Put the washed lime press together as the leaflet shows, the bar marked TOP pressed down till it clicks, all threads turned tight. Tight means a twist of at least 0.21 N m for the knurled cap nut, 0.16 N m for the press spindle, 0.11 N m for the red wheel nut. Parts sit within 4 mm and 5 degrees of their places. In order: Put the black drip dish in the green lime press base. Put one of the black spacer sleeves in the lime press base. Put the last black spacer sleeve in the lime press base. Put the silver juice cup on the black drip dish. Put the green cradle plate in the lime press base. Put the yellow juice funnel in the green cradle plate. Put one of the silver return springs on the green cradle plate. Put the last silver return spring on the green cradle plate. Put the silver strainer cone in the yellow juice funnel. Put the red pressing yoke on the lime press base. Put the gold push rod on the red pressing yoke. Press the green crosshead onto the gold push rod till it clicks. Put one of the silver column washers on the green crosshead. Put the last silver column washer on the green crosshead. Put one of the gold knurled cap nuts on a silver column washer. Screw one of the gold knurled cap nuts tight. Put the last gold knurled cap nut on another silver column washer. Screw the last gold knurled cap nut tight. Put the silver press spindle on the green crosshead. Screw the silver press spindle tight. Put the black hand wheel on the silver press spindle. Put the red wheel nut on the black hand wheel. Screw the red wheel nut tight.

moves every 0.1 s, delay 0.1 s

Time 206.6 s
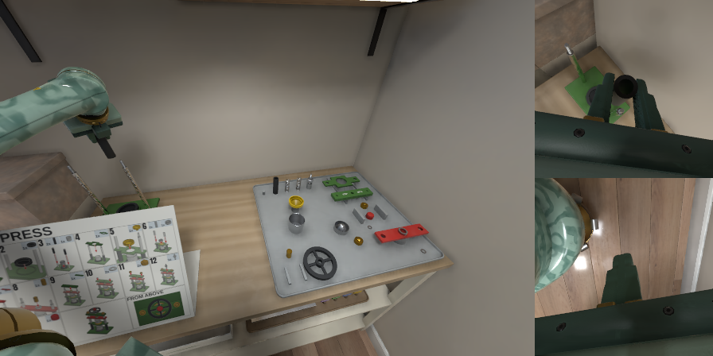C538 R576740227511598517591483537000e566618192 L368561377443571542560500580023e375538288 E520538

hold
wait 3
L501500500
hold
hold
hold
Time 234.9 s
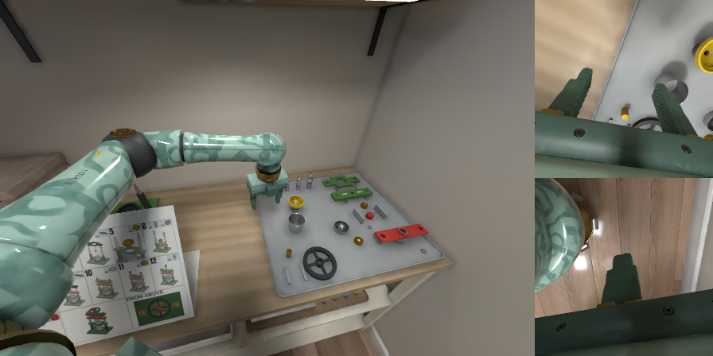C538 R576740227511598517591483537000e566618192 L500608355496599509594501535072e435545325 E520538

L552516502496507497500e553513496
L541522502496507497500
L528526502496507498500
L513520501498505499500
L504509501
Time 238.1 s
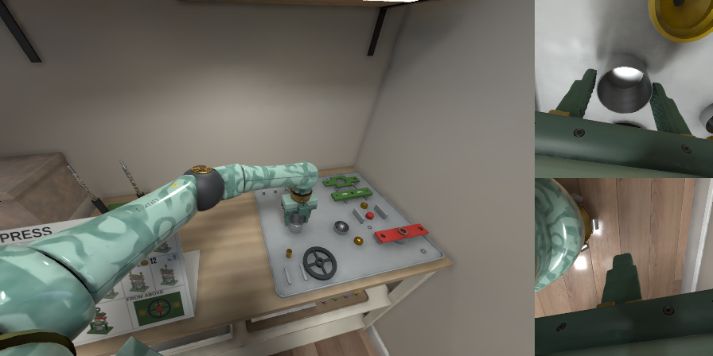C538 R576740227511598517591483537000e566618192 L524633356500600500598500521060e464562320 E520538

L500499500500500500497
hold
L500500499500500500497
hold
hold
L500496500
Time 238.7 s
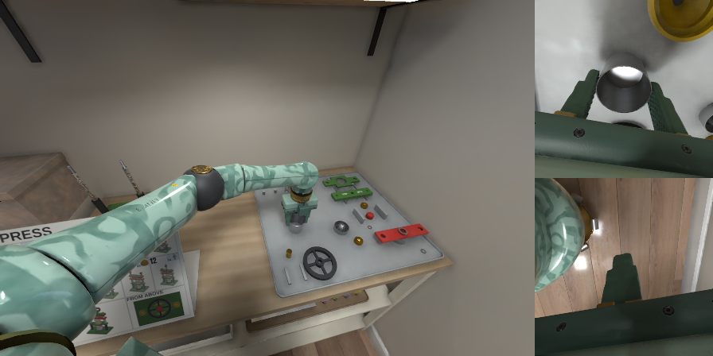C538 R576740227511598517591483537000e566618192 L524633356500600500598500521057e464561320 E520538

L500491500
L500485500
L499481500
L500485500
hold
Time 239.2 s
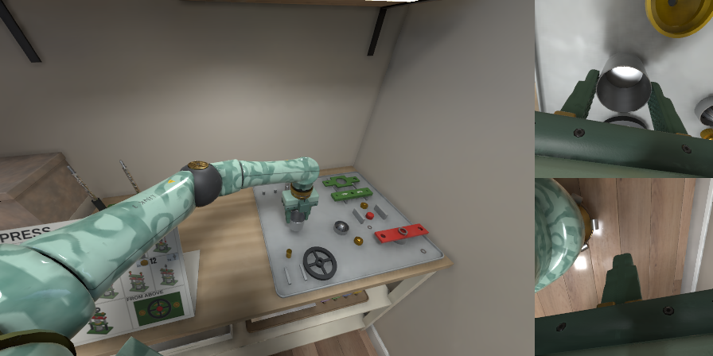C538 R576740227511598517591483537000e566618192 L524628356500600500598500521057e463559321 E520538

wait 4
L500499499
hold
L500499499
hold
hold
L485490501500499500500
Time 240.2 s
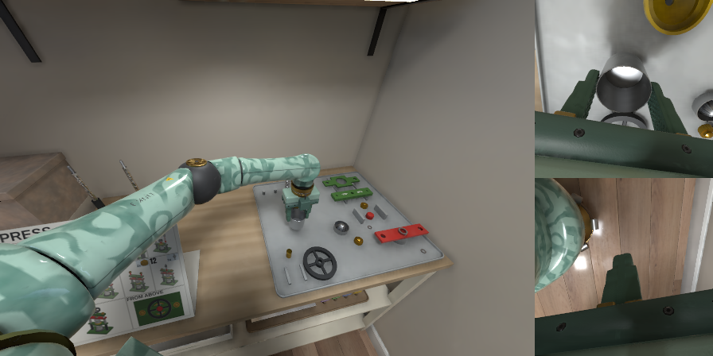C538 R576740227511598517591483537000e566618192 L525627356500600500598500522057e462558321 E520538

L469480503e466485511
L456475506500499500500e454481511
L452476506
L450476505499499501500
L449476505499498501500
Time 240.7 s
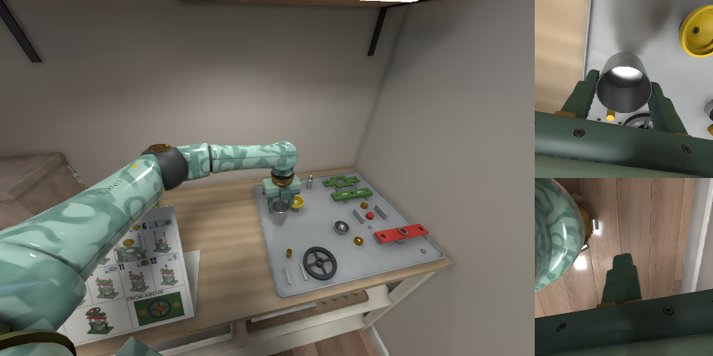C538 R576740227511598517591483537000e566618192 L507617358500600501597500523057e445552325 E520538

L448477505
L448477506500499500500
L449478506
L449477505499499500500
L449478505
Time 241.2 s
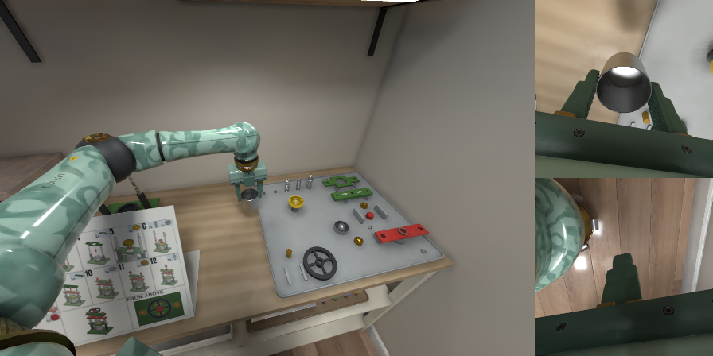C538 R576740227511598517591483537000e566618192 L481605360501600501597499525057e421546323 E520538

L448478505500499501500
L449478505500499501500
L449477505e468488483
L449477505e470489482
L448478505500499501500e473491482
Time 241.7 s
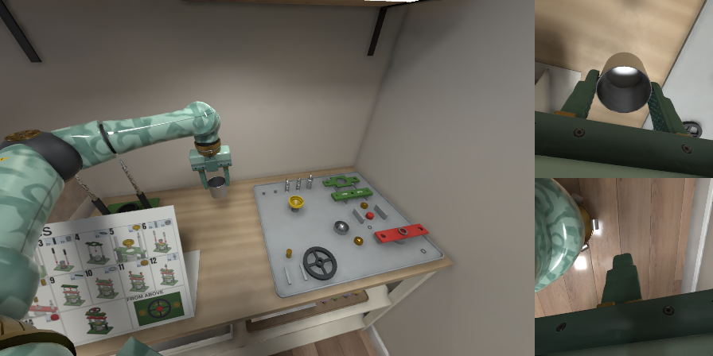C538 R576740227511598517591483537000e566618192 L454594363500600500597500526057e402540315 E520538

L448478505
L449478505499498500500
L449478505
L449478505
L449478505500499501500
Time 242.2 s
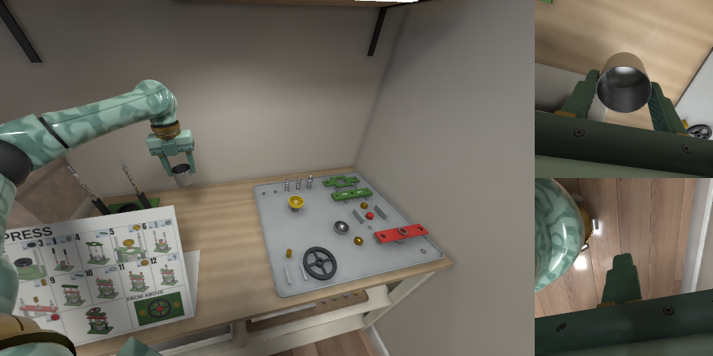C538 R576740227511598517591483537000e566618192 L428583365501600500596500528057e390537306 E520538

L449479504
L450479505
L449479505501499501500
L449479505
L449479504500499500500
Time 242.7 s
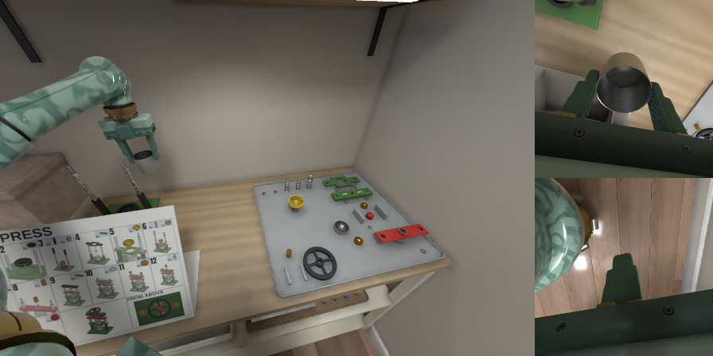C538 R576740227511598517591483537000e566618192 L401572367500600500596500529057e384535300 E520538

L449480504500498500500
L450482504500498501500
L456489504
L465495503500499501500
L480498502
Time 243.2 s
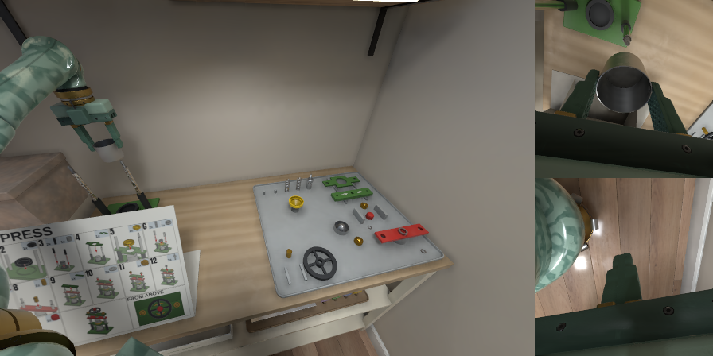C538 R576740227511598517591483537000e566618193 L376565369501600500595499532057e386532301 E520538

L493499501
hold
hold
hold
hold
B497504498
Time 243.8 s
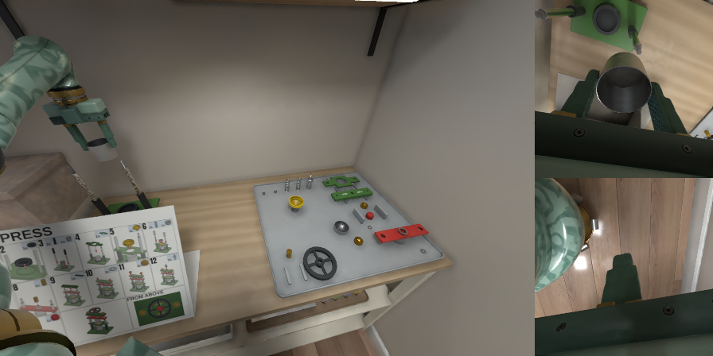C538 R576740227511598517591483537000e566618192 L373565369500600500595500532057e387532302 E520538

B492510495
B487517491
B482523488
B478528485
B476530483
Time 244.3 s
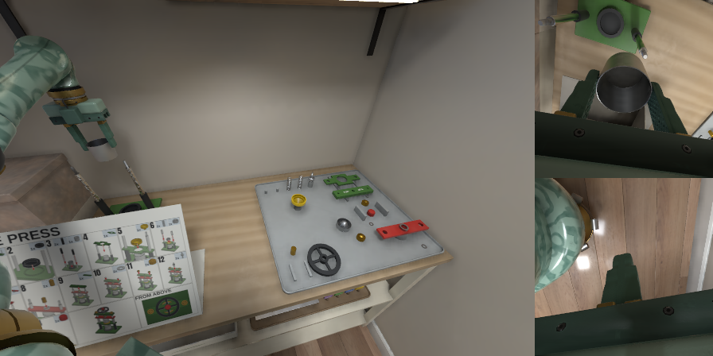C538 R576740227511598517591483537000e566618192 L373565369500600500595500532057e387532302 E520538

B476531483
B477530484
B479527486
B482522488
B487516491
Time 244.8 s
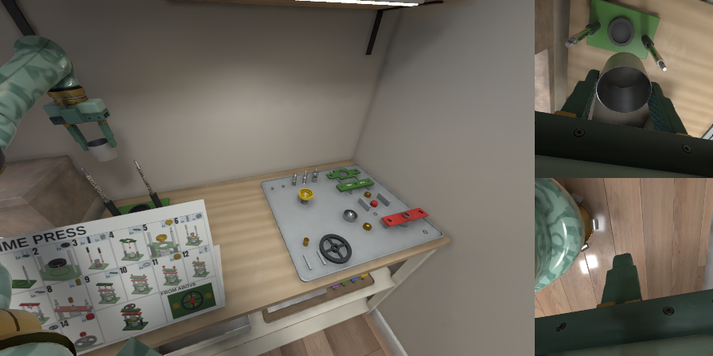C538 R576740227511598517591483537000e567618193 L373565369500600500595500532057e388532302 E520538

B493509495
hold
hold
hold
hold
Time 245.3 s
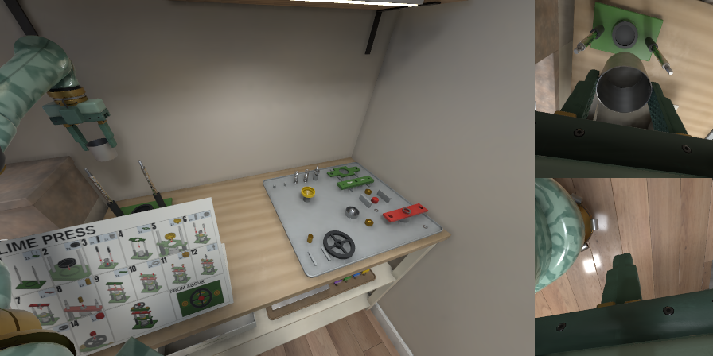C538 R576740227511598517591483537000e566618192 L373565369500600500595500532057e387532302 E520538

hold
hold
L501502500
L500516499
L500533499
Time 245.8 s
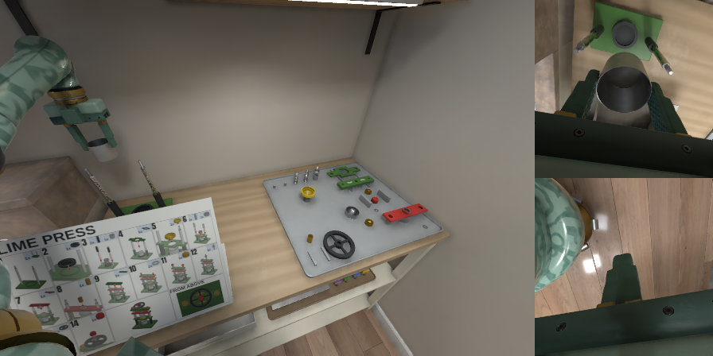C538 R576740227511598517591483537000e566618192 L373565370500600500595500532057e387532302 E520538

L500546500
L500551500
L501552500
L500552500
L500552500
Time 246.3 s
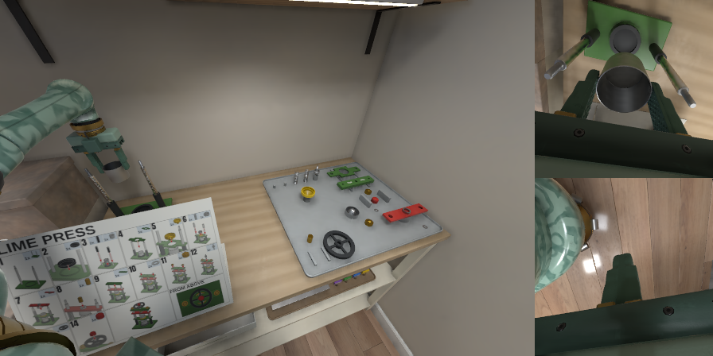C538 R576740227511598517591483537000e566618192 L373588370500600499595500532057e383541299 E520538

L500552499500500499500
L501549499
L501543500
L500534500
L500526500e504506502
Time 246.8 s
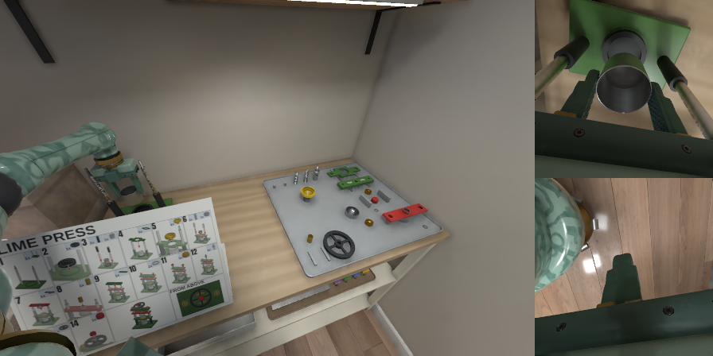C538 R576740227511598517591483537000e566618192 L373614370500600499595500532057e384549300 E520538

L500514500
L501504500
hold
L500499499
hold
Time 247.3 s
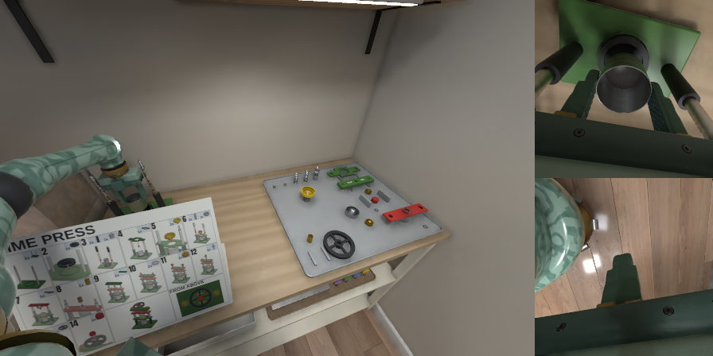C538 R576739227511598517591483537000e566618192 L373621370500600499595500532057e385551301 E520538

L499502500
L500504500
L500505500
L500505500
L500505500501500500500
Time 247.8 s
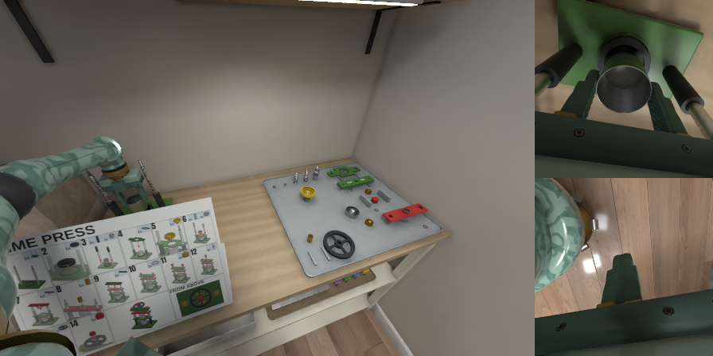C538 R576739227511598517591483537000e566618192 L373623370500600499595500532057e386552301 E520538

L500505500
L500505500
L500505500
L500503500
L500502500
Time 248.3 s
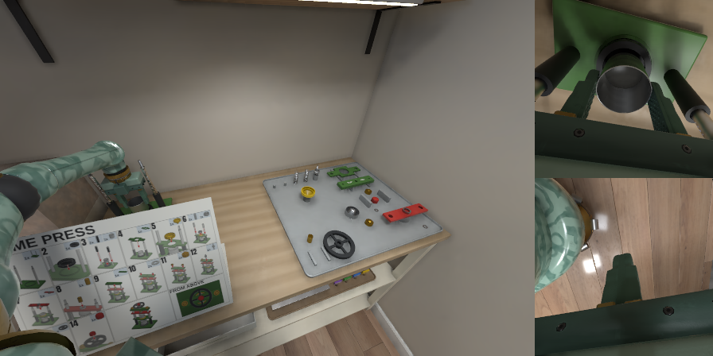C538 R576739227511598517591483537000e566618192 L373626370500600500595500532057e386553301 E520538

L500502500
L500502499
L500502499
L500503499
L500503500
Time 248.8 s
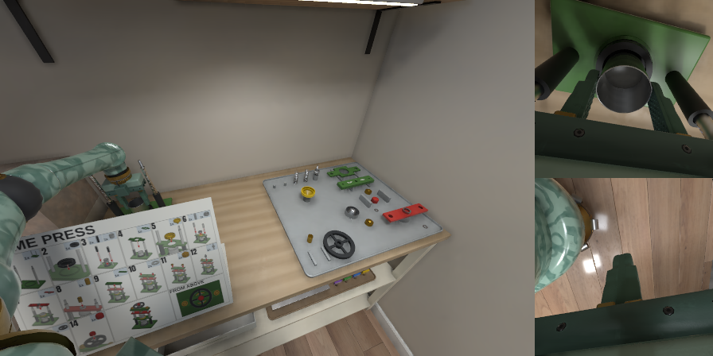C538 R576739227511598517591483537000e566618192 L373627370500600500595500532057e387554301 E520538

L500503500
L500502500
L500502500
L500502500
hold
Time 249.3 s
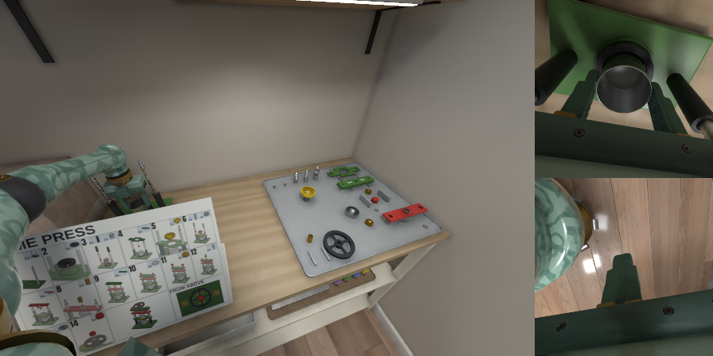C538 R576740227511598517591483537000e566618192 L373629370500600500595500532057e387554302 E520538

L500499500
hold
hold
hold
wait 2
L500500500500500500512
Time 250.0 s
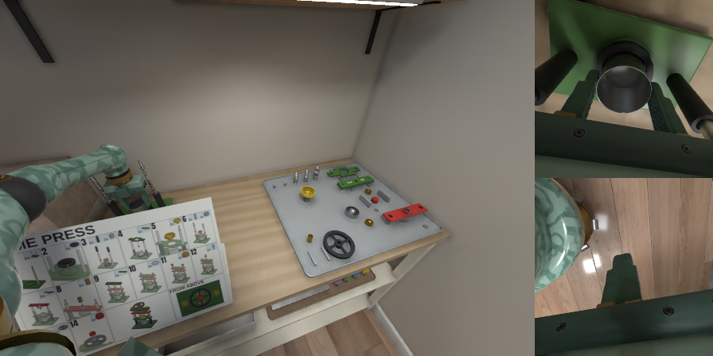C538 R576739227511598517591483537000e566618192 L373629370500600500595500532057e387554302 E520538

hold
hold
hold
L500498499
L500492499
L500483500
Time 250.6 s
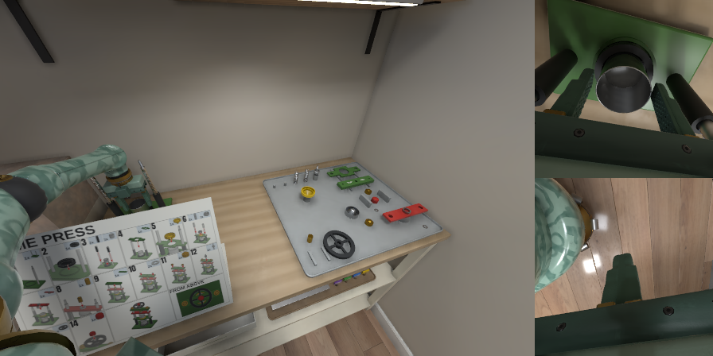C538 R576739227511598517591483537000e566618192 L373629370500600500595500532069e387554302 E520538

L500469500
L500458500
L500448500
L500442500
L500438500
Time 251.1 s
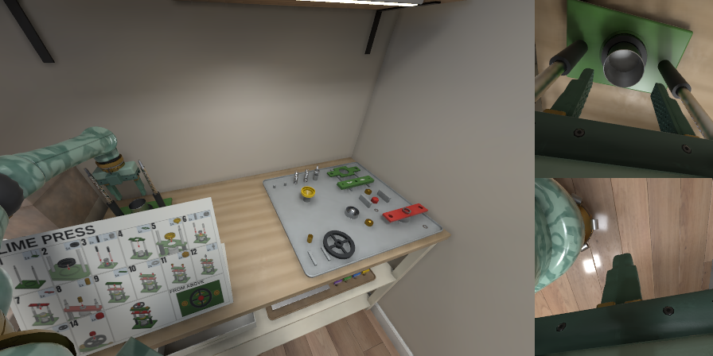C538 R576739227511598517591483537000e566618192 L373612370500600500595500532069e383548299 E520538

L500438500
L500438500
L500440500499499500500
L500447499499489501500
L498458498499477501500e506481505
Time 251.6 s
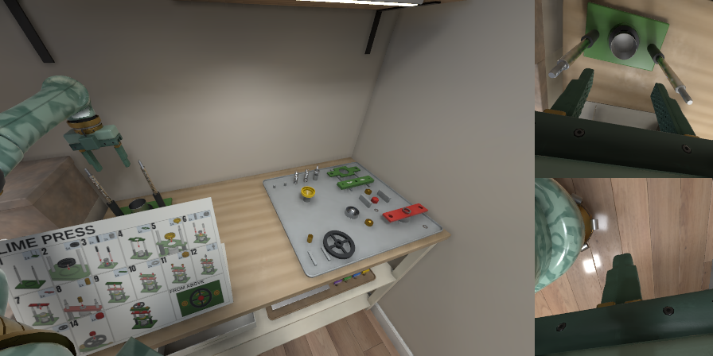C538 R576739227511598517591483537000e566618192 L373580370501600501595499533069e384539300 E520538

L497470496500470500500
L496479494500467500500
L495487492499467500500
L496491492499467500500
L497495492500467501500
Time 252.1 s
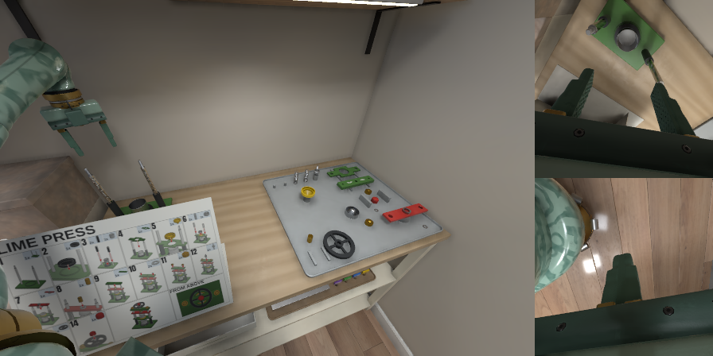C538 R576740227511598517591483537000e566618192 L371565368501600500567499575069e385532300 E520538

L498498493500467501500
L498500492500467500500
L499501492500467500500
L500504492500467500500
L500505493500467500500
